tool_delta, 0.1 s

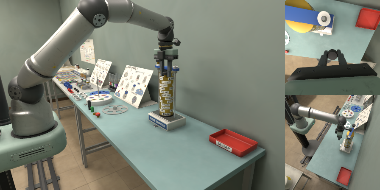R 108 174 908, 1 100 0, 73 -1 -68, 30. Base. Camera 500, -1 29 96, 100 3 0

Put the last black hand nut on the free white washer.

R525486456500500493470
